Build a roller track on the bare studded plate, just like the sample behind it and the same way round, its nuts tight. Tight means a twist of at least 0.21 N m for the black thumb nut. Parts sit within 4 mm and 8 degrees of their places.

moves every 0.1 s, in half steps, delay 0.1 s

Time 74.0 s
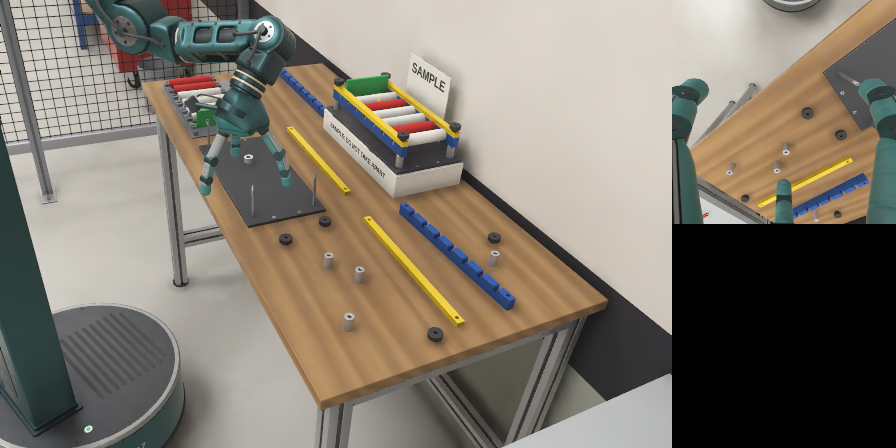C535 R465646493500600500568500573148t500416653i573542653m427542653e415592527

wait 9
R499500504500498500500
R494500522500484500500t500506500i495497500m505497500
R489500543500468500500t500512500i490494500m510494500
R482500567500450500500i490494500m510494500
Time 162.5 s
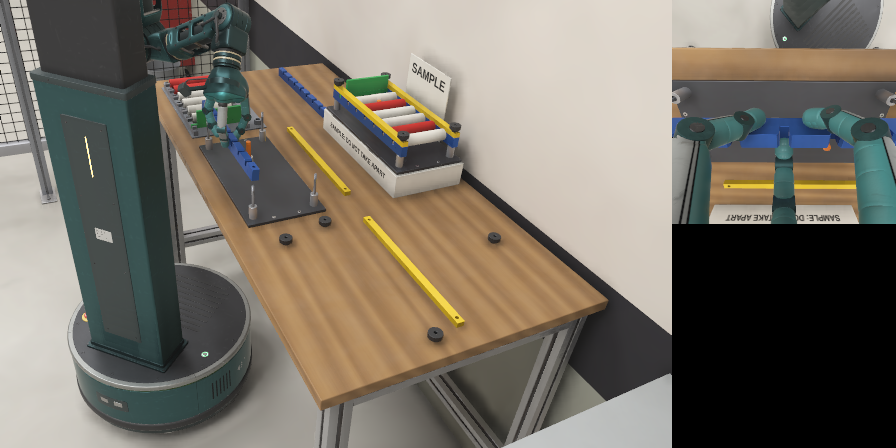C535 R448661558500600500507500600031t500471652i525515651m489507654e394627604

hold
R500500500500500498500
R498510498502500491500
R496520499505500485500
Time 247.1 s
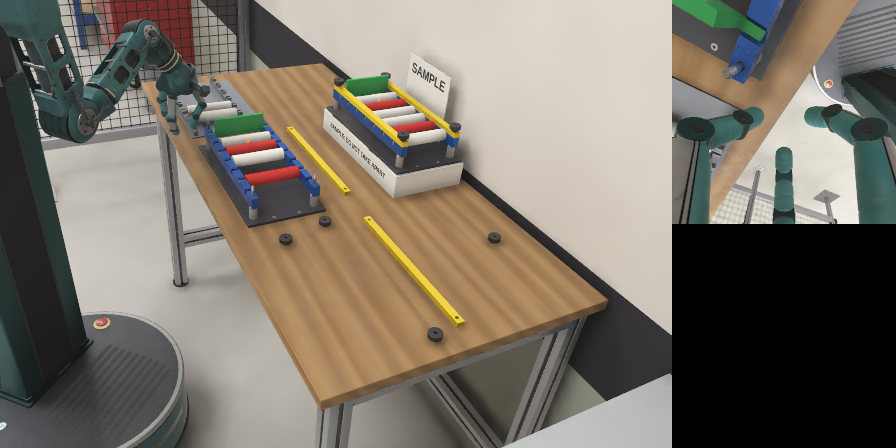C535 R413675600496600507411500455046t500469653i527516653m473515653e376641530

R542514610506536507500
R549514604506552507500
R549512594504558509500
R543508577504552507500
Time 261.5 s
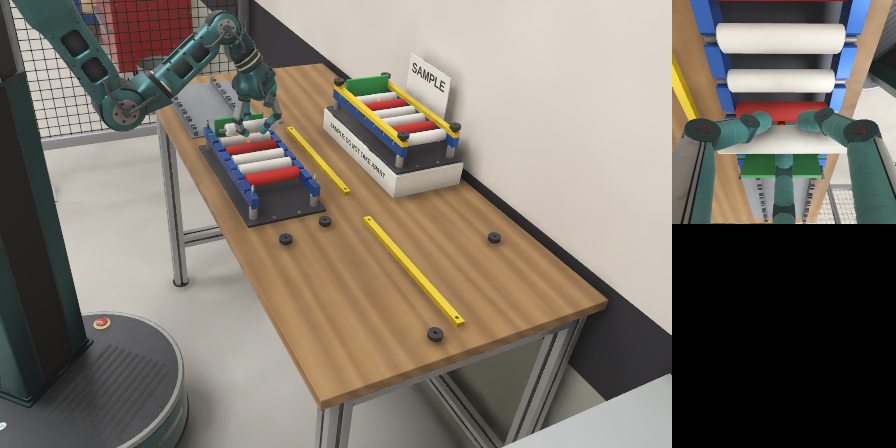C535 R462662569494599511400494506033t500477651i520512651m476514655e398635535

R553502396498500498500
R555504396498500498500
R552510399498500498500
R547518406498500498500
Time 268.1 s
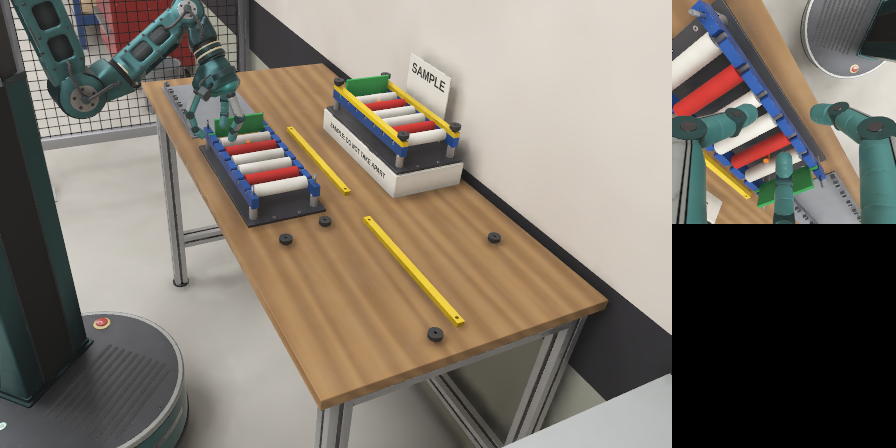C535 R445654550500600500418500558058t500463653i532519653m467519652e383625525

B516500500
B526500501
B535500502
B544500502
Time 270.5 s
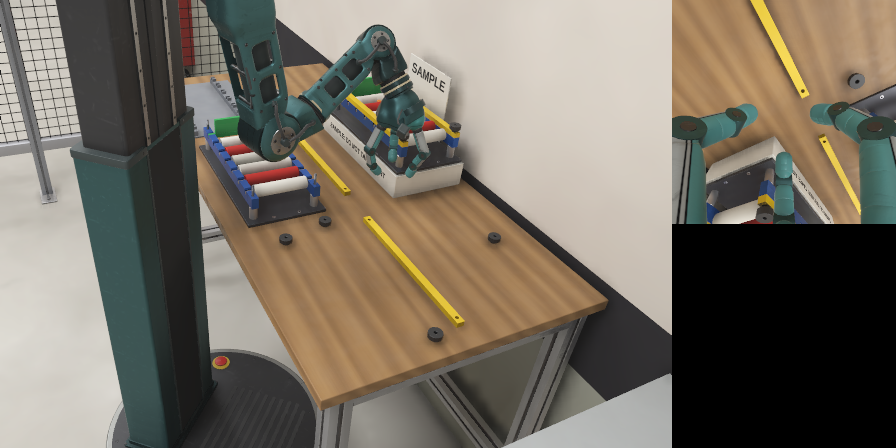C535 R538654524501600500415500553058t500463653i532519653m467519652e477625495

B500500563
R498500502 B500500570
B501500573
B501500573
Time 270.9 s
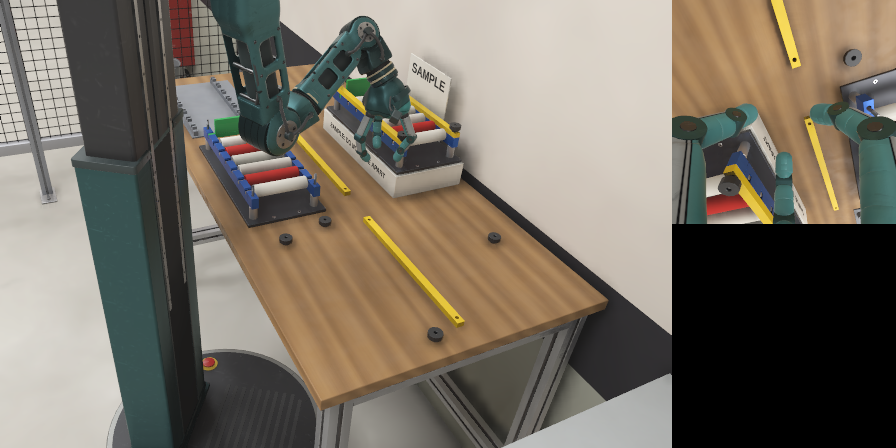C535 R531654540500600500407500537058t500463653i532519653m467519652e476625501

B501500569
B501500563
R502500500 B501500554
B500500541
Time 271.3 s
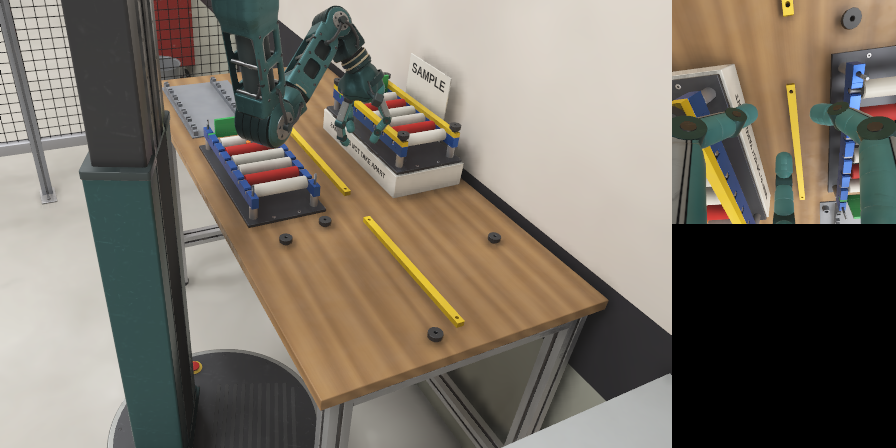C535 R519654556500600500401500517058t500463653i532519653m467519652e474625507

B500500527
R500500498 B500500512
R502500498
hold
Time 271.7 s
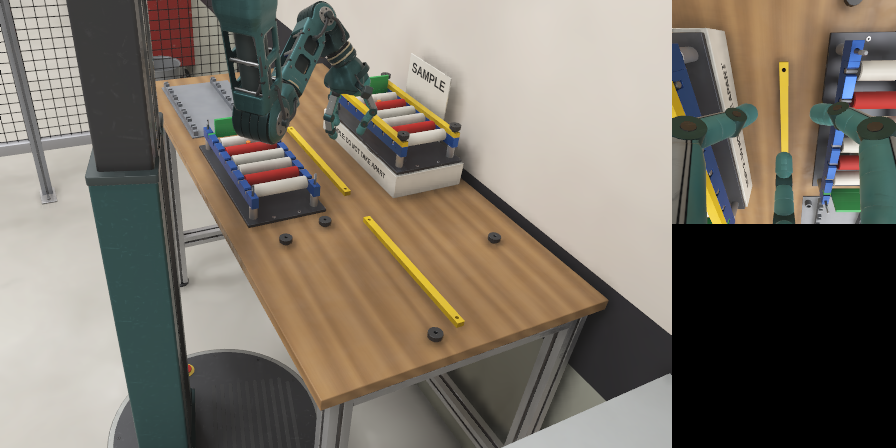C535 R513654563501600500400501508058t500463653i532519653m467519652e472625509

hold
hold
hold
R493516514500492500500
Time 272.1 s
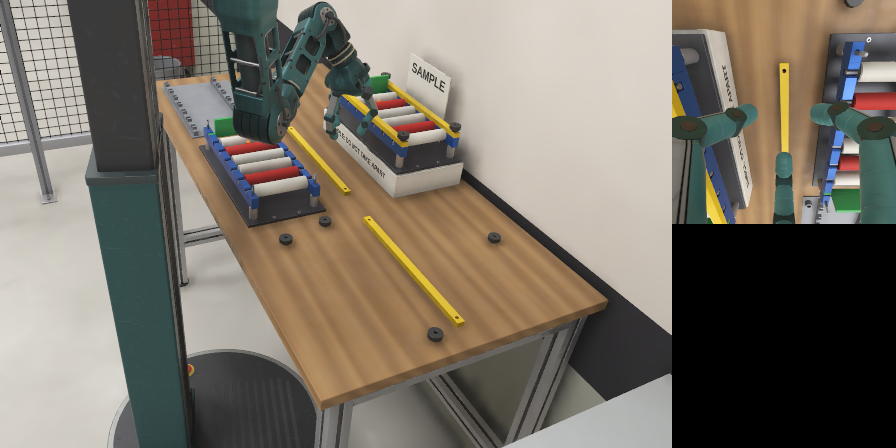C535 R513654562500600500400500508058t500463653i532519653m467519652e472625509

R484532532500484500500
R476550548500476500500
R470560562500468500500
R466568569500464500500
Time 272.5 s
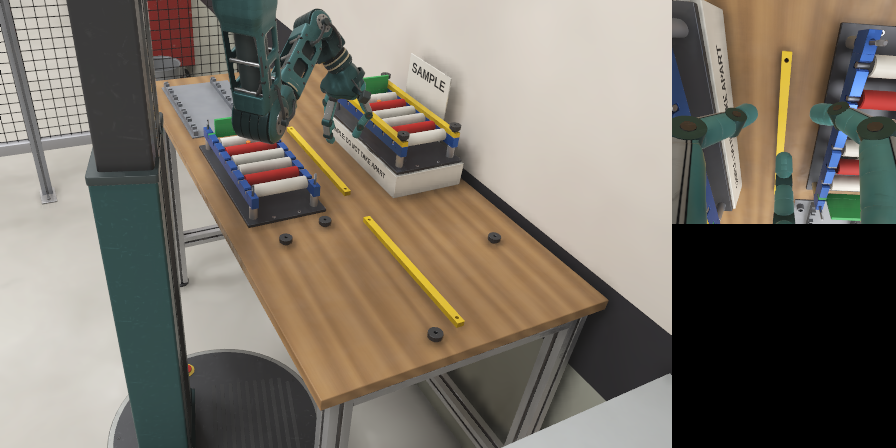C535 R510660568500600500400500497058t500463653i532519653m467519652e472625510

R466572571500464500500
R466570571502464500500
R467566566502466502500
R473554555502472502500
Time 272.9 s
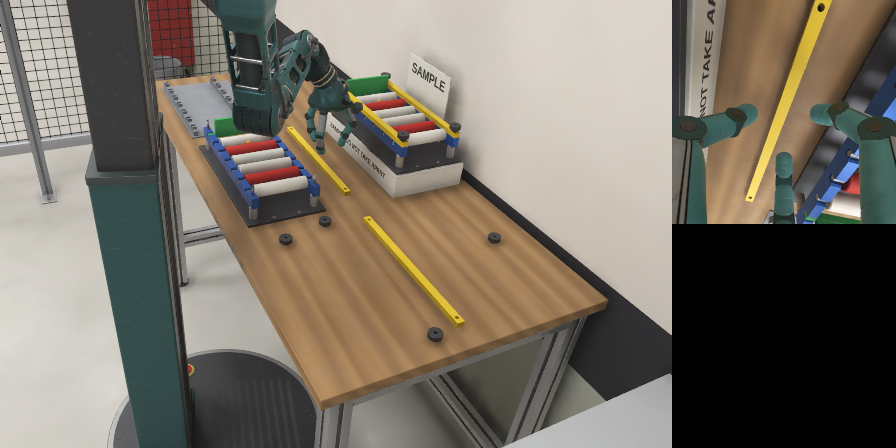C535 R503675583500600499404500471058t500463653i532519653m467519652e471624515

R480540539502478500500
R490522521502488500500
hold
hold
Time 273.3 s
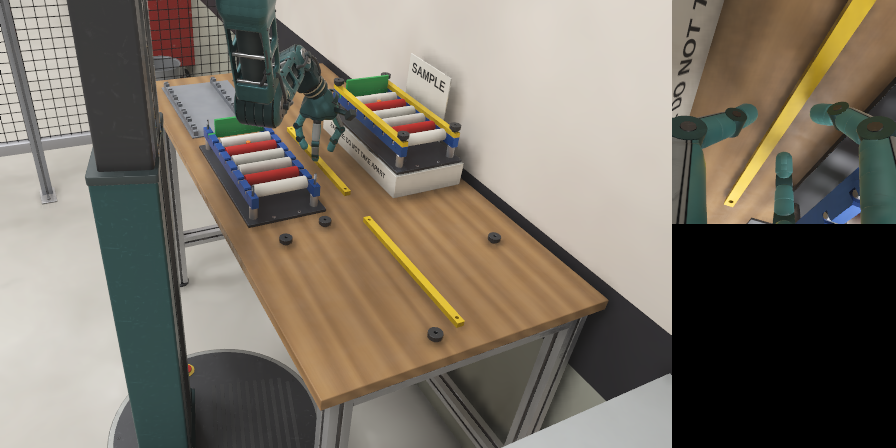C535 R499684592500600499410500456058t500463653i532519653m467519652e471623520

hold
Rt500511500i501501500m499501500
Rt500513500
Rt500513500
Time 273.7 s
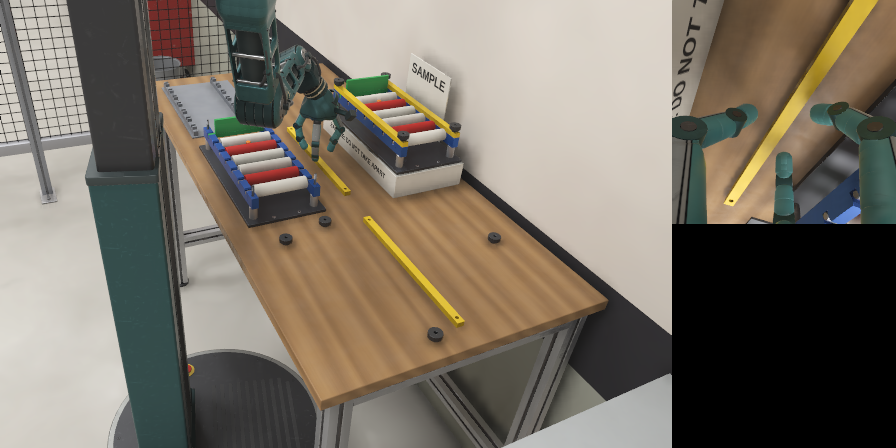C535 R499684592500600500410500456057t500464653i532519653m467519652e471623520

Rt500508500
hold
hold
hold
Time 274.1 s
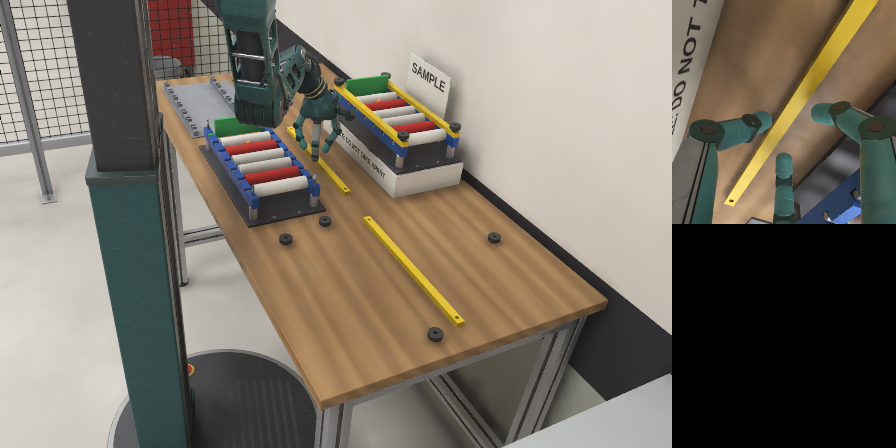C535 R499684592500600500410500456050t500478653i533519653m466519652e471623520

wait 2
R500504502
R498510502
R500520502
R500526500
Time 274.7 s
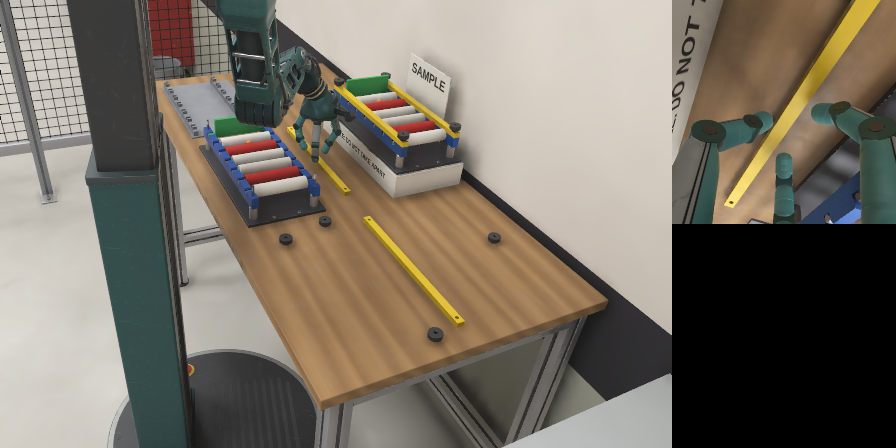C535 R499685592500600500410500456049t500479653i533519653m466519652e471623520

R500518500
hold
hold
hold
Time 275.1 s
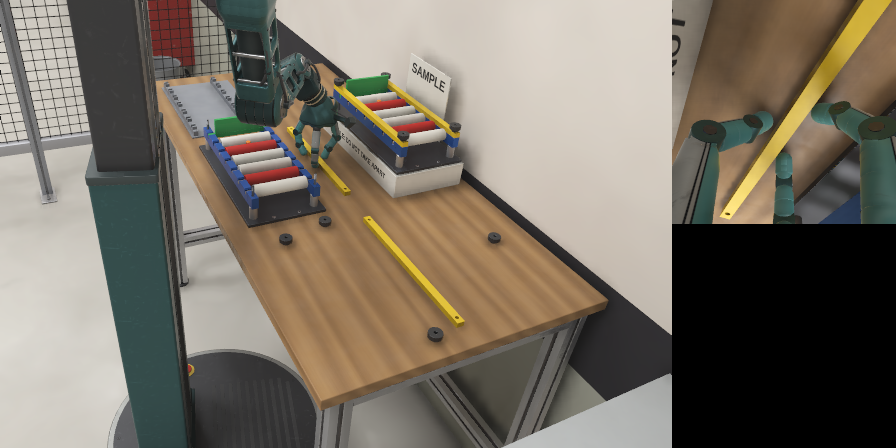C535 R499689593500600500410500456049t500479653i533519653m466519652e471622520

Rt500510500i492496500m508495500
hold
Rt500510500
hold
Rt500508498i495497499m505497500
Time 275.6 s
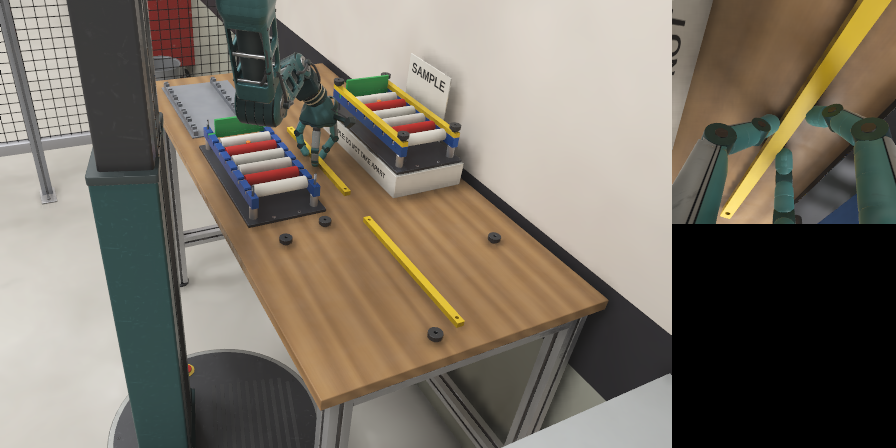C535 R499689593500600500410500456036t500486654i528516653m472516653e471622520

Rt500511496i493496498m507496499
Rt500513495i491495498m509495499
Rt500514493i490494497m511494498
Rt500516490i488493496m512493496
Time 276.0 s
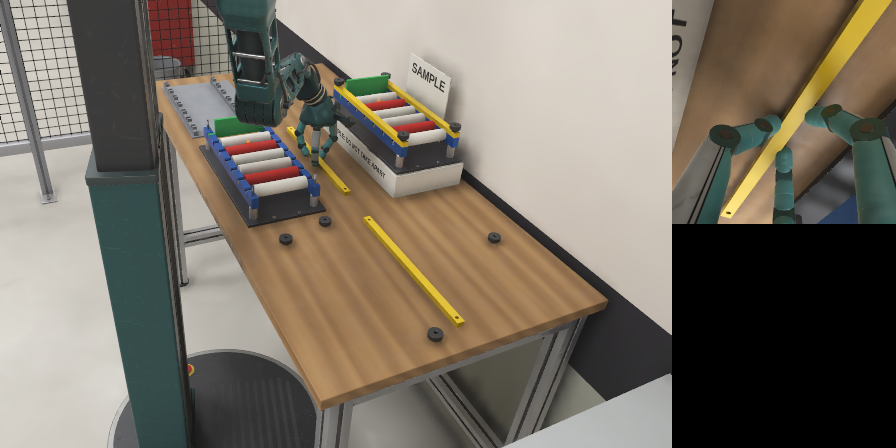C535 R499688593500600500410500456033t500488654i527516653m473516654e471622520

Rt500516489i487493495
hold
hold
R500480500
